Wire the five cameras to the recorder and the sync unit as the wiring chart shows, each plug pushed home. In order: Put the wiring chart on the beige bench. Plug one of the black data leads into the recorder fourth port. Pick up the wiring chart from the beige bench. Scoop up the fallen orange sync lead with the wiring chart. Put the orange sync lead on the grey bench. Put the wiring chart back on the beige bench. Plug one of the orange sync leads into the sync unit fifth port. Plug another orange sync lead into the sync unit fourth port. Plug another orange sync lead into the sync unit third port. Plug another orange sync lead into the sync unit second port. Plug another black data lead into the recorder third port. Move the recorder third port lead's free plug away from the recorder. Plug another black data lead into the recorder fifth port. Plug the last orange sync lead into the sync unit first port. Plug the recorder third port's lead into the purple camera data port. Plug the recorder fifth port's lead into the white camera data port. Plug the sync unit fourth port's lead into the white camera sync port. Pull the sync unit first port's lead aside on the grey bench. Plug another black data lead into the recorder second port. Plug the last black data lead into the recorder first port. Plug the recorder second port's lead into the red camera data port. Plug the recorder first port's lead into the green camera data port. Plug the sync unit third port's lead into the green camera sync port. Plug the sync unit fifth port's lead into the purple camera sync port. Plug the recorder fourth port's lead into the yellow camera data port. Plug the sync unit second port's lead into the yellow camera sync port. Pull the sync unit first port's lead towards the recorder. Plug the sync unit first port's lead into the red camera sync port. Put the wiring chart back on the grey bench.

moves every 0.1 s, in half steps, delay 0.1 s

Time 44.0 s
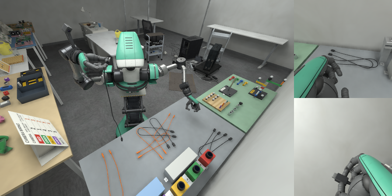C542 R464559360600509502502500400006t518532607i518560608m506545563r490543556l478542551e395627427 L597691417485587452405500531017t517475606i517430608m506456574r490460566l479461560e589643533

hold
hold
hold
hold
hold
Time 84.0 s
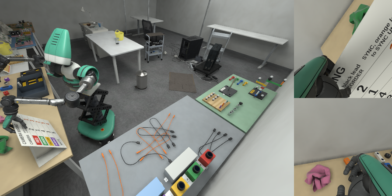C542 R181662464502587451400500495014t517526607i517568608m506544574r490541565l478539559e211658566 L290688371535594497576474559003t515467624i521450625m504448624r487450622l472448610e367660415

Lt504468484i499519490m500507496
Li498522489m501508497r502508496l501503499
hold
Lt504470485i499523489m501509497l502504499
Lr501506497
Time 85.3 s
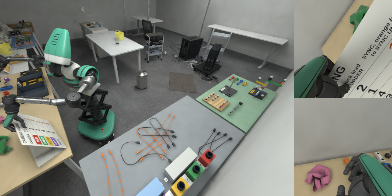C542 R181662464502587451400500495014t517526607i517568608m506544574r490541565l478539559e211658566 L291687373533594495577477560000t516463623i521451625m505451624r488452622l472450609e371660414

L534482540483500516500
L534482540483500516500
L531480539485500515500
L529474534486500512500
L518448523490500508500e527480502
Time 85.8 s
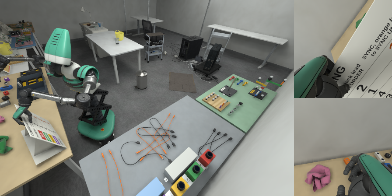C542 R181662464502587451400500495014t517526607i517568608m506544574r490541565l478539559e211658566 L299682381521596481578495562000t516463623i521451625m505451624r488452622l472450609e387664415

L507424508
L501418502t503469484i498523487m500508495r500504498
L498432501
L500460500
L500484500
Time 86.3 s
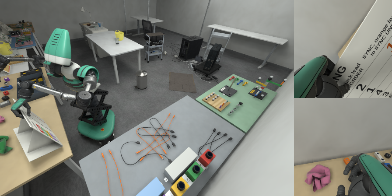C542 R181661464502587451400500496014t517526607i517568608m506544574r490541565l478539559e211658566 L301667384517596477578501562000t516462623i521450625m503452623r488454621l473452608e388658415

hold
hold
hold
B499500502
Lt502469484r501503499 B497501510
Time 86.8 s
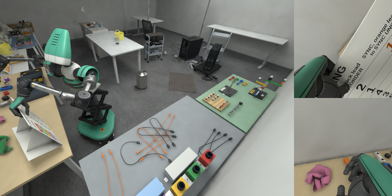C542 R181662464502587451400500495014t517526607i517568608m506544574r490541565l478539559e211658566 L301666384517596477578501562000t516462623i521450625m502452623r487454621l473452608e387657415

B494503521
L503496503 B490505533
B486506543
B483507553
B480508562
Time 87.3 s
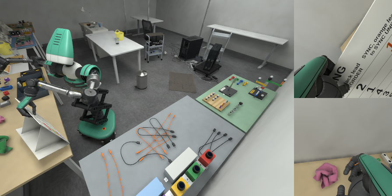C542 R189662454506587451401500487014t517526607i517568608m506544574r490541565l478539559e210658559 L315666385519596479573500568000t516462623i521450625m502452623r488454622l473452608e399657423

B478509571
Lt501469485i498524487m503508495 B476510577
B474510582
B473511585
Lm498506496 B472511587
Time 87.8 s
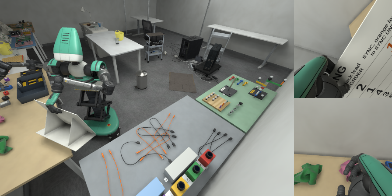C542 R217662431518587454407500463014t517526607i517568608m506544574r490541565l478539559e213658537 L357666394524596484554501584000t516463623i521450625m507452623r488454622l473452608e429657451

B473511587
B473510585
Lt501469484m500508496 B474510581
B476510576
B478509570
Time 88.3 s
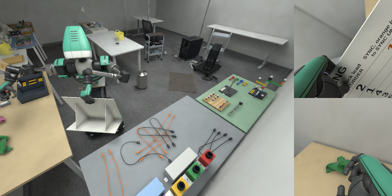C542 R258662413530587461422500438014t517526607i517568608m506544574r490541565l478539559e223658513 L402666419527596492527501596000t516463623i521450625m505451623r488454622l473452608e454657494

B481508562
B483507553
B487506542
B490504531
B494503520
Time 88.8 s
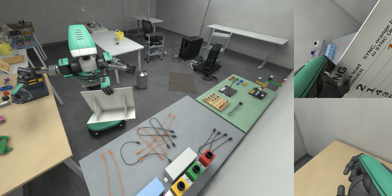C542 R289661408538587468436499423014t517526607i517568608m506544574r490541565l478539559e233658499 L429666443529596497507501600000t516463623i521451625m507452624r488454622l473452608e464657528

hold
hold
hold
hold
hold
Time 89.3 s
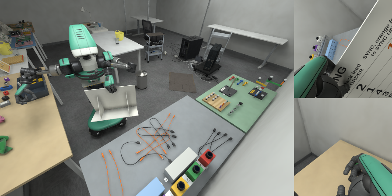C542 R294662407539587470439500421014t517526607i517568608m506544574r490541565l478539559e235658496 L433666447529596498503501600000t516463623i521451625m507452624r488454622l473452608e465657533

R503500504 L500498504
R520508506500498500500 L501500512
R538516509502492501500 L503502520i498524486m498508494r500502499
R558524514504484505500 L507506531500502500500
R566530516505476507500 L508510536499504502500
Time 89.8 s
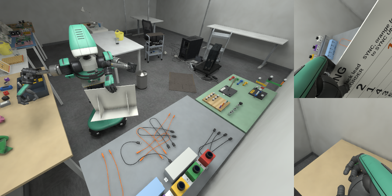C542 R297663408539587471440500420014t517526607i517568608m506544574r490541565l478539559e236658495 L433666449529596498504501600000t516463623i521451625m505452623r488454622l473452608e466657535

R568536517507468508500 L510520541
R564536515509464509500 L511528544501504503500
R562538514508462511500 L511538544502506501500
R562538514507462513500 L513542540502506501500
R561542513505462512500 L513548536500506500500
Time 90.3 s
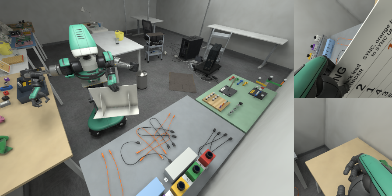C542 R314672412538592486463501407014t517526607i517568608m506544574r490541565l478539559e238656490 L435672459528596497507501600000t516463623i521451625m502452623r487453622l473452608e471661545

R558544514505462512500 L512550533499506502500
R556546513505462512500 L511554531
R554546512503462513500 L510554528501504503500
R552548513503462513500 L509556525
R552550513502462514500 L509558522502504501500
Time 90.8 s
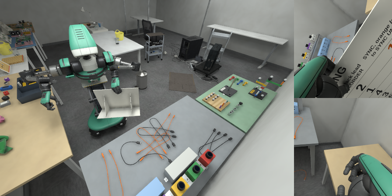C542 R328683416529596502496503400014t517526607i517568608m506544574r490541565l478539559e242656482 L438685467527596496511501599000t516463623i521451625m502452623r487453622l473452608e474667559

R552552513500462513500 L508560520500504500500
R550554512498464512500 L508558520499504502500
R545556512498464512500 L508558520499504502500t500469485
R545556514498464512500 L507558517e501502537
R543558513496462512500 L505560516500504500500
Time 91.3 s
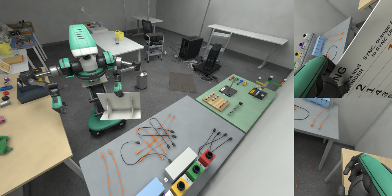C542 R340697419515598509527505404014t517526607i517568608m506544574r490541565l478539559e248657474 L441700472526596495514501599000t515463623i521451625m502452623r487453622l473452608e475670569

R542560515496462512500e525504473 L503558515
R540560514496462512500 L503560515500504500500
R538560513494464512500 L504560513
R536564514492464512500 L504560513499502502500
R536562514493464510500 L504560513499502502500
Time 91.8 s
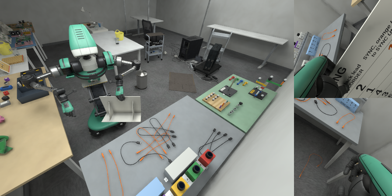C542 R350712423501600509556507417014t517526607i517568608m506544574r490541565l478539559e255659467 L442716475526596494517501598000t515463623i521451625m502452623r487453622l473452609e474672576

R533564515493462510500 L504560513
R529564513491464509500 L503560513
R528566515489464508500 L501560512
R527566514489464508500e527516482 L501560512
R526568516489462508500e530514482 L500562513
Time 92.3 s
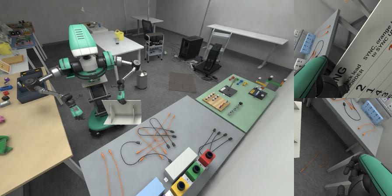C542 R358729426491600500579507439014t517526607i517568608m506544574r490541565l478539559e262663462 L443732478526596494518501598000t515463623i521451625m502452623r487453622l473452608e473675580

R523566512487462507500 L499560511500502500500
R522568514488464505500 L499560511
R520568513488464505500 L499558511
R518568514487464504500 L498560512i498525486m503509495
R515568515487464504500 L498560512
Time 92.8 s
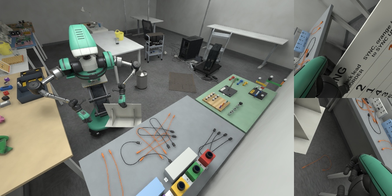C542 R364746428486598487594508466014t517526607i517568608m506544574r490541565l478539559e269668458 L443747481526596494519501598000t515463623i521451625m502452623r487453622l473452608e472680581

R513568514487464503500 L499560511
R511568514488462501500e524520492 L499560511e494518495
R509568514487462500500e523518494 L499562511
R507568513485464499500 L497560510
R507568513485464499500 L496560512
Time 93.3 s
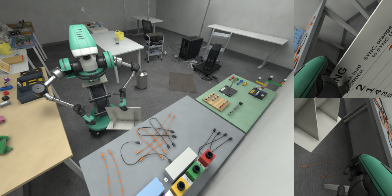C542 R367763431491595472600509496014t517526607i517568608m506544574r490541565l478539559e275674456 L443763483526596494518501598000t515463623i520451625m502452623r487453622l473452608e470685580

R503570513488464498500 L496560512
R503568511488464498500 L496560512
R501568512487464495500 L496560512
R498566512487464495500 L496560512
R494566511488464494500 L496560512
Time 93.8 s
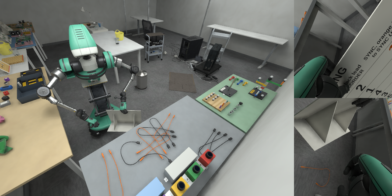C542 R369780433503591459596509526014t517526607i517568608m506544574r490541565l478539559e281680455 L443779486526596494518501598000t515463623i520451625m502452623r487453622l473452608e467692580

R494566511488464494500 L496558512
R493566510488462492500 L494558511
R492566512488462492500 L495560509
R491564509488464492500 L494560511t499469484i498525485m503509494r501502499
R487566511490466493500 L494558512e480528492
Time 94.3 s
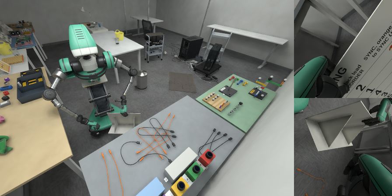C542 R369797436522586454583508555014t517526607i517568608m506544574r490541565l478539559e290686455 L442795488526596494518501598000t515463623i520451625m502452623r487453622l473452608e462700579

R486566509493466492500 L494552512e481526493
R486570511495476493500 L494546508500502500500
R483574511 L496540507
R483566511498498499500 L495532504
R486548509 L497524505
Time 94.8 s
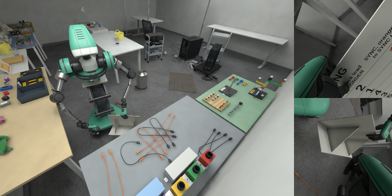C542 R366815438537581456569507572014t517526607i517568608m506544574r490541565l478539559e299698460 L441808490526596494519501598000t515464623i520452625m502452623r488453622l473452609e457707577

R493526505 L497514505
hold
R500500500
L498498499
hold
B501504498
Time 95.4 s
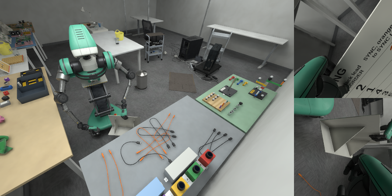C542 R364821440538581455569507572014t517526607i517568608m506544574r490541565l478539559e302704464 L440812491526596494519501598000t514464623i520452625m502452623r488453622l473452609e455709577

B505514489
B512529478
B518542467
B521551461
B522554457
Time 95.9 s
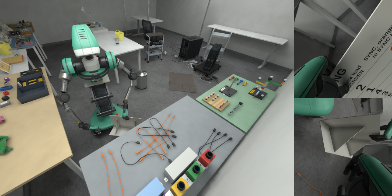C542 R368821440535581453573507568014t517526607i517568608m506544574r490541565l478539559e307704468 L447812487526596493524501597000t514464623i520452625m502452623r487453622l473452609e466709572

Lt500469484m503510493l499500500 B521551460
B517542466
B512530477
Lt500469485m502509495l501501500 B506515488
hold
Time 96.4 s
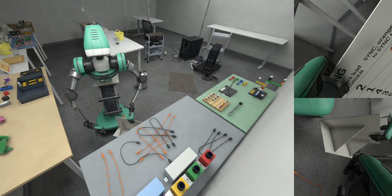C542 R378821440529581449581508558014t517526607i517568608m506544574r490541565l478539559e321704475 L462812477524597490536501593000t515464623i520452625m503452623r488453622l472451609e491709559

hold
hold
hold
hold
hold
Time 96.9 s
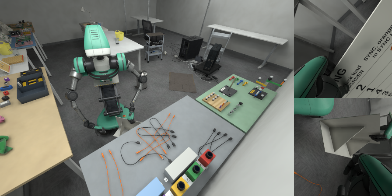C542 R378821440529581449581507558014t517526607i517568608m506544574r490541565l478539559e321704475 L462812477524596490536501593000t515464623i520452625m503452623r488453622l473452609e492709558

Re486508510 Lt501469485m502509494l499500500
Re478516518
Re476518524
R502498501e481516521
Re483516522
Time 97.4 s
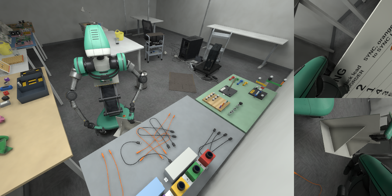C542 R378821440529581449581507558014t517526607i517568608m506544574r490541565l478539559e318706478 L463812477524596490536501593000t515464623i520452625m503452623r488453622l472452609e492709558

Re487518523
Re486518525
Re488518526
R502500501e490520526
Re492520527
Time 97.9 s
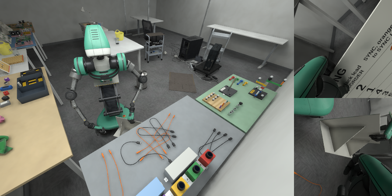C542 R378821440528581449581508558014t517526607i517568608m506544574r490541565l478539559e314711484 L463812477524596490536501593000t515464623i520452625m503452623r488453622l472452609e492709558

Re496520528
Re498520529
R500498500e499520531
Re501522532
Re505522533
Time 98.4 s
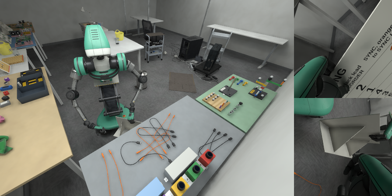C542 R378821440529581449581508558014t517526607i517568608m506544574r490541565l478539559e313716491 L463812477524596490536501593000t515464623i520452625m503452623r488453622l472452609e492709558

R502500501e508524534
Re510524535
Re515524534
R501498498498500499500e519522535
Re520518529
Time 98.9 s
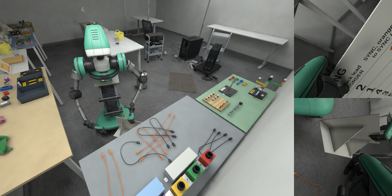C542 R378821440529581449581507558014t517526607i517568608m506544574r490541565l478539559e316721499 L463812477524596490536501593000t515464623i520452625m503452623r488453622l472452609e492709558

R500500500
hold
hold
Lr500501499l499501500
R499504502 L499502502
R499514502502500501500e494514498 L499512502e497520510
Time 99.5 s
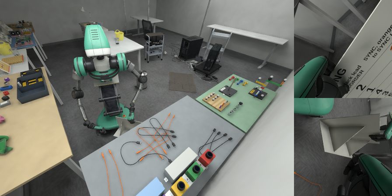C542 R378821440529581449581508558014t517526607i517568608m506544574r490541565l478539559e318723503 L463812477524596490536501593000t515464623i520452625m503452623r487453622l471452609e492709558

R499526504e489526495 L497526503e495538515
R499540504e481542494 L494542505502500501500e497554516
R498548499e483546493 L497548503e496558513
R499558504e490552491 L494560506e492566514
R500554500500500500500e490550491 L489564509e490566514
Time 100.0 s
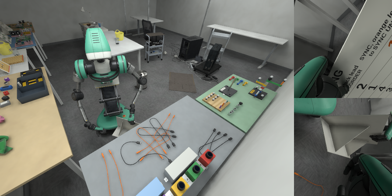C542 R378829441528582450581507558014t517526607i517568608m506544574r490541565l478539559e316730502 L463819476525596490536501593000t513464623i520452624m503452623r487452622l471451609e492718560

R499550502e486550492 L486560510t510465482i498518490m502506497r502506497l503501499e490564512
R500546500e481550492 L486556512e495560511
R500544500e480550492 L485556514e497558511
R500546500e481550492 L481562515503502503500e495562511
R500544500e480550492 L479560514e493562510
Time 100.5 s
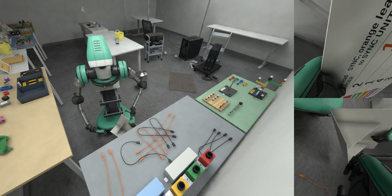C542 R378842441528582450581508558014t517526607i517568608m506544574r490541565l478539559e313743500 L465831476525596490535501593000t505464622i521454624m503452623r488451622l472451609e492731562

R500544500502500501500e480550492 L475568520e487568515
R501492498500500500500e477504499 L500498500500500500500e508506502
Re501476504 L493490504e486488504
hold
hold
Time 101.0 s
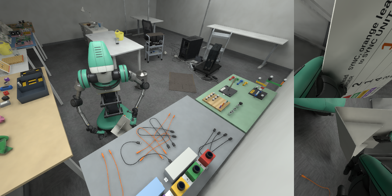C542 R378845440528582449581508558014t517526607i517568608m506544574r490541565l478539559e308748498 L467832474517598494536500593000t507465623i521453624m504452623r488452622l473452609e498733560

hold
L494500498
L495494494
L500486487
L505482476
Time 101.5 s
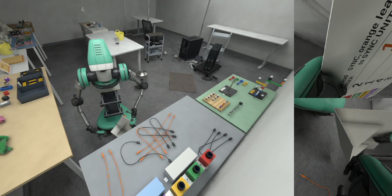C542 R378846441528582450581508558014t517526607i517568608m506544574r490541565l478539559e311747499 L466832474521598492535500594000t507465623i521453624m504452623r488452622l473451609e496733560

R499500502 L511482464
L513484458499500498500t511465482r500505498
L514486454
L515490452
L515494450
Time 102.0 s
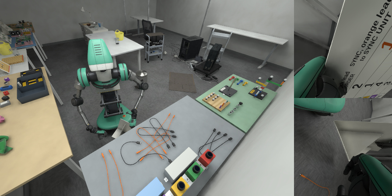C542 R378846441528582450581508558014t517526607i517568608m506544574r490541565l478539559e310747499 L469828466523597491535500594000t508464623i522452624m504452623r487452622l473451609e496733555

L515494450t510465482r502506497
L514496454
L513496456
L511496464
L511496472
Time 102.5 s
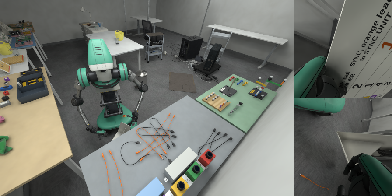C542 R378846441528582450581508558014t517526607i517568608m506544574r490541565l478539559e310747499 L472828454523597491535500594000t508464623i522452624m504452623r487452622l473451609e495733545

L505498485
Lt509466483
hold
hold
hold
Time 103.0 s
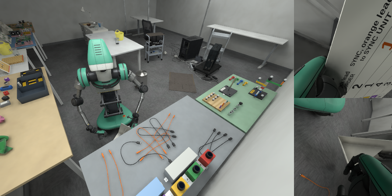C542 R378846441528582450581508558014t517526607i517568608m506544574r490541565l478539559e311747499 L473827450523597491535500594000t508464623i522452624m504452623r487452622l473451609e495733542

L498502501503498497500
L498508501505498489500
L495512503507496485500
L495516503507496485500
L494522505507496485500
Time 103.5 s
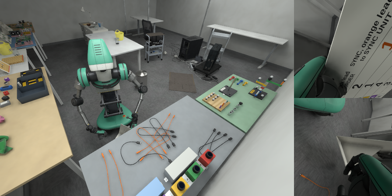C542 R378846441528582450581508558014t517526607i517568608m506544574r490541565l478539559e311747499 L473829450528596495534495594000t508464623i522452624m504452623r487452622l473451609e493735541

L494524505507496485500
L494526505507496485500
L493526504505496485500
L492528506504496487500
L492526506504494487500t508466483l501502499
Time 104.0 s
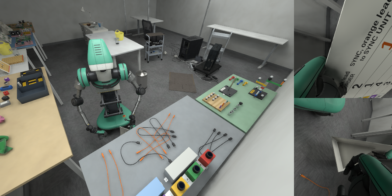C542 R378846441528582450581508558014t517526607i517568608m506544574r490541565l478539559e311747499 L473835451541591501529486595000t508464623i522452624m504452623r487452622l473451609e486740538

L494524505505494485500
L495520503503494484500
L496514501502496486500
L498508501502496488500
L498504501500496492500
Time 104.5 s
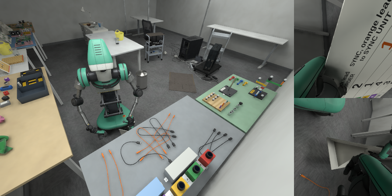C542 R378846441528582450581508558014t517526607i517568608m506544574r490541565l478539559e311747499 L472841453551586507522479595000t507464623i522452624m504452623r488452622l473452609e479744536

hold
L498498499
hold
hold
hold
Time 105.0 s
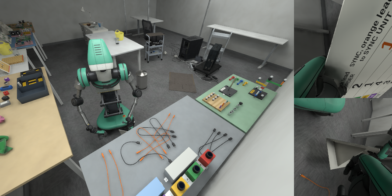C542 R378846441528582450581508558014t517526607i517568608m506544574r490541565l478539559e311747499 L472842453554584508520478596000t507464623i522452624m504452623r487452622l473452609e477745535

L500498500501500498500t507466483l500501500
hold
R500500500
hold
R500502500 L500500500
